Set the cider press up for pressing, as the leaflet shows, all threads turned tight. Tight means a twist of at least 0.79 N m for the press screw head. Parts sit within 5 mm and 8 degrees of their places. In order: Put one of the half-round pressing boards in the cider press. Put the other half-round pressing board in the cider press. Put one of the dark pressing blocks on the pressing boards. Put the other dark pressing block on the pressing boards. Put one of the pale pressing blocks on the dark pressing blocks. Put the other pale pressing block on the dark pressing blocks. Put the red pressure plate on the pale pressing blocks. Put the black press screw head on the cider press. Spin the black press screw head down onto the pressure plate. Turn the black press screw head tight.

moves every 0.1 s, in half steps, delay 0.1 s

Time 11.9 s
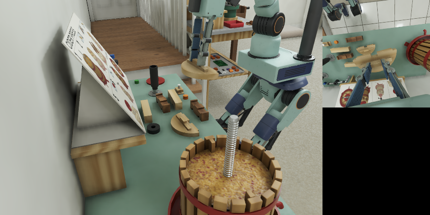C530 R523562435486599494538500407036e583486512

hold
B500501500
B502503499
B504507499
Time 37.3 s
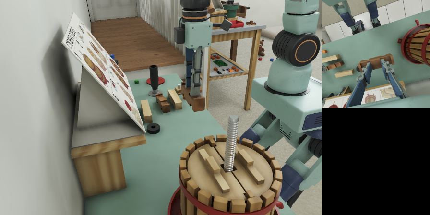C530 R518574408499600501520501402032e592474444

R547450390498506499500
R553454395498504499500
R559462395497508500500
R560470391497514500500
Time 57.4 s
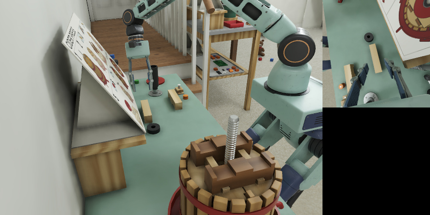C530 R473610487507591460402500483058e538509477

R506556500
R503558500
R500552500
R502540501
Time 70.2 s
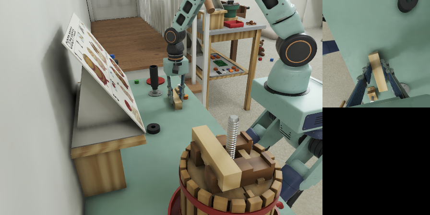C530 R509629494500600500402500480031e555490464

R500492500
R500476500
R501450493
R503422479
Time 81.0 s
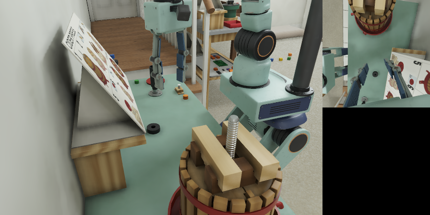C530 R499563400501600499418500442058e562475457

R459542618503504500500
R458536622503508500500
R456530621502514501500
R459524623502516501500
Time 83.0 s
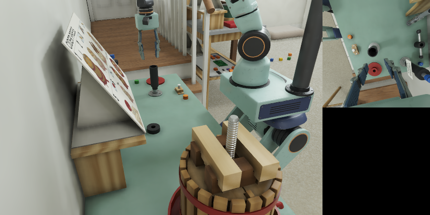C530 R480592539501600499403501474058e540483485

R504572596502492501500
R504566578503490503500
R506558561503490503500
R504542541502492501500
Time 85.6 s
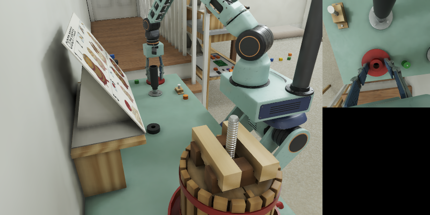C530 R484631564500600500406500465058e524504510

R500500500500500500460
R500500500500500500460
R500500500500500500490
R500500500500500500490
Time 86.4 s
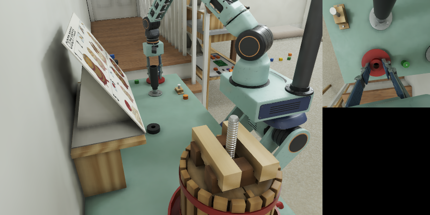C530 R484629564500600500406500465041e525503509

R496390489500504500500
R494378479500506500500
R493376465501508498500
R494382449501510498500
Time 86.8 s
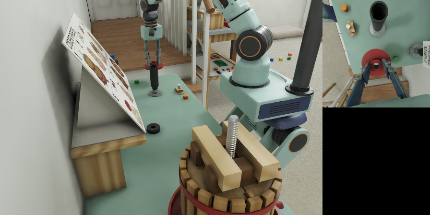C530 R483605560500600500405500469041e531494502

R494392434500510500500
R495406417499510502500
R494424400500510500500
R495444387498508499500
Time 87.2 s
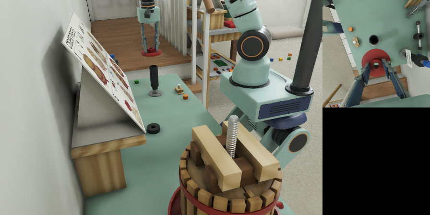C530 R482583545500600501403500476041e540484489

R497462378498506499500
R498472374
R499480372497502500500
R498486374497502500500
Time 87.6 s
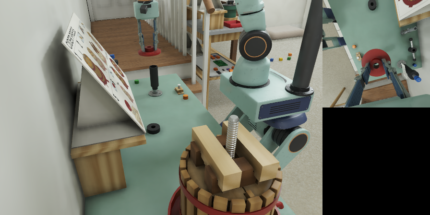C530 R481576518500600501402501480041e552477477

R498488374
R497486373498502499500
R497484373
R495482374497502500500
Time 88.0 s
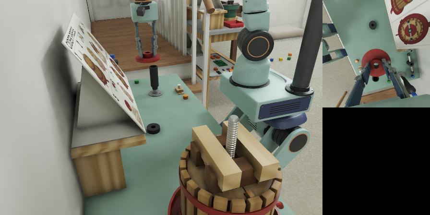C530 R481573490501600501402501482041e560475470

R495478374
R500476375
R504474374
R507470376499502502500
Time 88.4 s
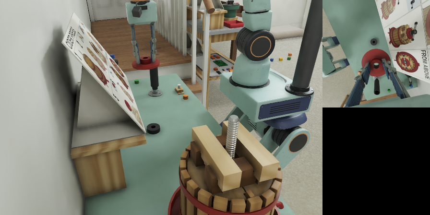C530 R480569462501600500402501482041e564474467

R515470378
R522470376
R531470381
R537468384
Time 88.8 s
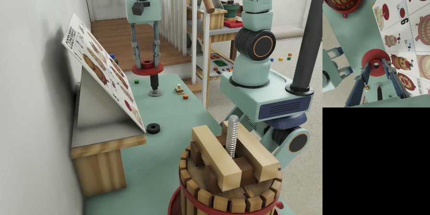C530 R484563435500600501401500483041e565474463

R543468384
R547468385
R550468387
R553466390
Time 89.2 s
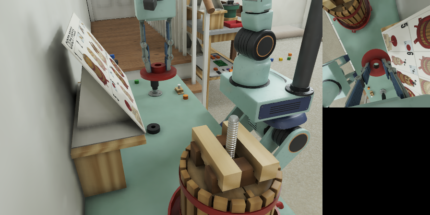C530 R494557410500600501401501483041e565474460

R553464390497498497500
R552462389497496497500
R550462387497496500500
R547462390499496502500
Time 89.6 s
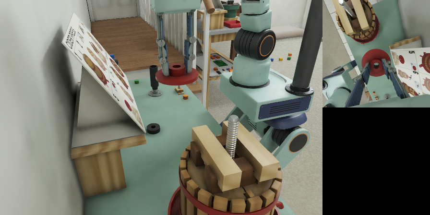C530 R505550385501600501402501481041e561475454

R546464389498496499500
R547470385498496499500e458528435
R546482389497496500500e464534432
R542492399497496500500
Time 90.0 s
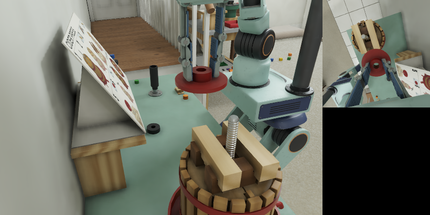C530 R515543360501600501402501478041e553480441

R539502412496496499500
R531510431497496500500
R522510453
R513508469
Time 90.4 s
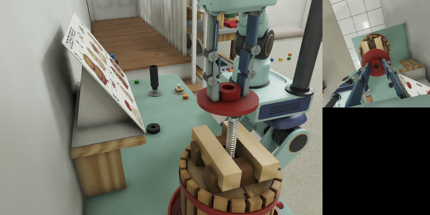C530 R523545343501600501403501476041e549488426

R507504485498500499500
hold
hold
hold
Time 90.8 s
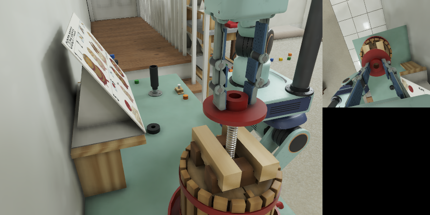C530 R524546340501600500403501476041e549490423

R500496500
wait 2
R503504500
R504512498
R503516500
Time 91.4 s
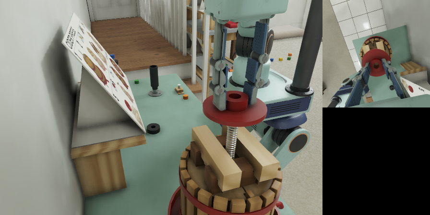C530 R525547339501600500403501476041e549490423

R502516501
R502520501499500502500
R502526501
R502532501
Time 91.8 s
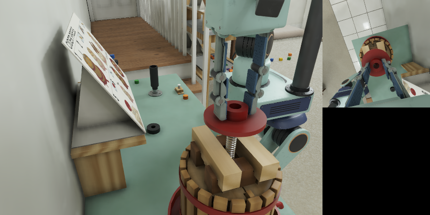C530 R525552339501600500403501476041e549490423

R500536500
R499536502
R500530500
R500522500500500500500
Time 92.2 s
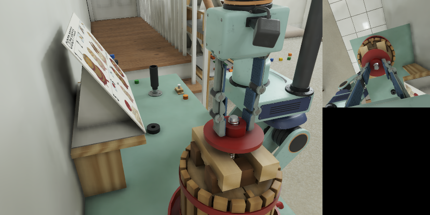C530 R525560339501600500403501476041e549489424

R499514502
hold
R502496501
hold
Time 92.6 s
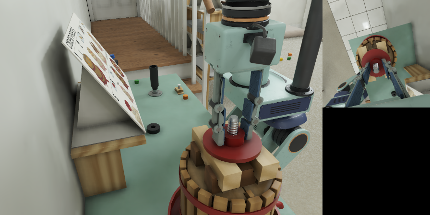C530 R525564339501600500403501476041e549490424

hold
hold
R500500500500500500517
hold
hold
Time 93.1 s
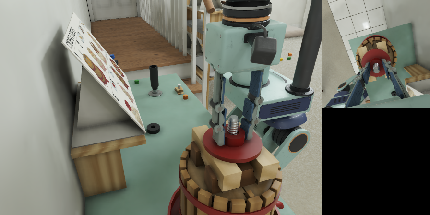C530 R525564339501600500403501476042e549490424

hold
R499498502
R499484502
R500468503
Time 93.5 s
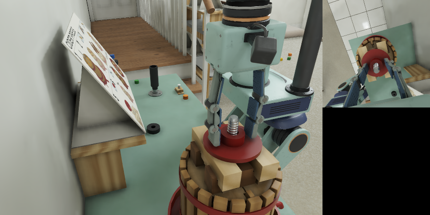C530 R525564339501600500403501476058e549490424

R495456515
R487450531500498500500
R471458564500494500500
R457474595500490500500
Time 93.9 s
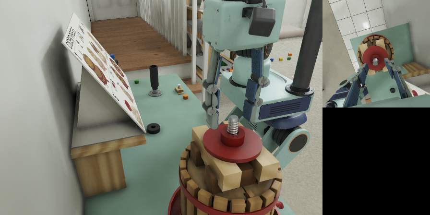C530 R524555343501600500403501475058e550488427

R449488614502490501500
R449500617503490500500
R449510617503488500500
R448514619501488498500
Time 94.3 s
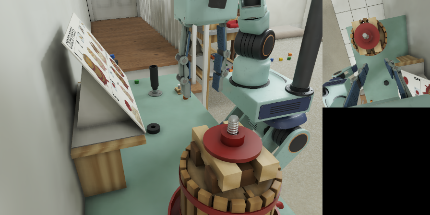C530 R513552366500600500405500468058e555479444

R448520621503490500500
R449522617502490501500
R449526617502490501500
R448528619503492500500
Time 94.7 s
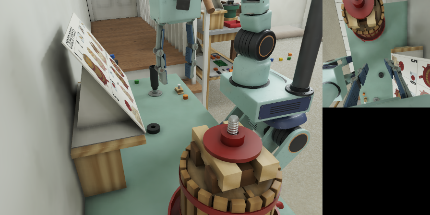C530 R502556392501600499408500460058e562475456

R449530617503494500500
R450526616503496500500
R452524620503496500500
R453522621502494501500
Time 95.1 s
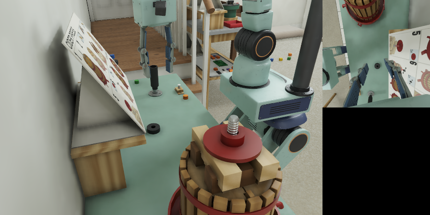C530 R491562418501600500410501456058e565474461

R459520623502494501500
R465518626502492501500
R474516628503490500500
R482512627503488500500
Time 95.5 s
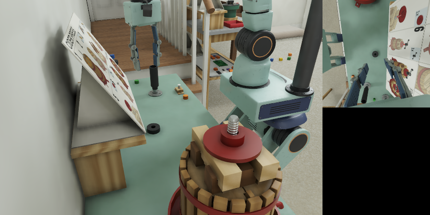C530 R482567445501600499413500451058e564474464

R485514627502486501500
R481518626502486501500
R471524623503488500500
R457532616503490500500
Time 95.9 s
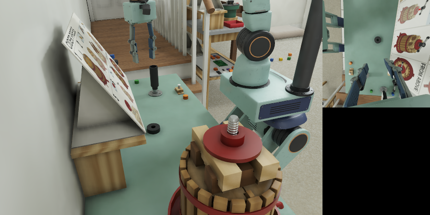C530 R478570473500600499418500443058e561474468

R444540608e427520532
R432548600
R421552588502502501500
R411558579502506501500
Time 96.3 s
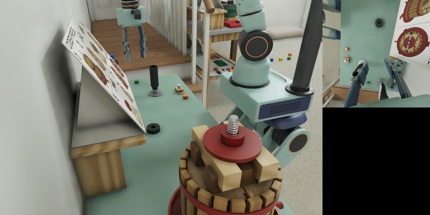C530 R466579497501600499421500439058e545479474

R404562568502512501500
R401564557503516503500
R397566546502520504500
R395568536500524503500
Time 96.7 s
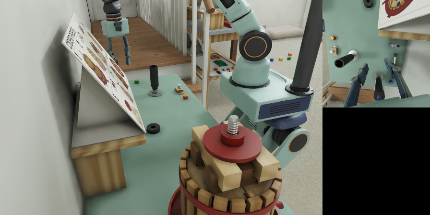C530 R446592513502600500416501445058e523493483

R397568527500528503500
R405562518502528504500
R421550508502524504500
R436540503502520504500
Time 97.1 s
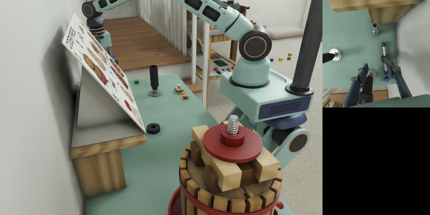C530 R425606521501600499407501462058e504516489

R456528499500514503500
R473518498500508503500
R487508500500504503500
hold
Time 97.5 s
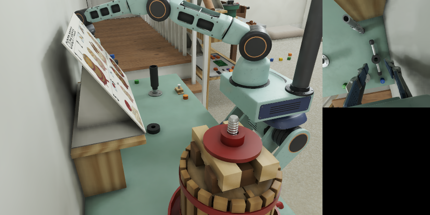C530 R415613521501600500404501473058e496531491

hold
hold
hold
R501514498
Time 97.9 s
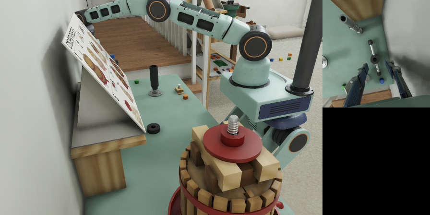C530 R415613521500600500404500473058e496532491

R503532500
R504548501500498500500
R504556501
R504558501500498500500
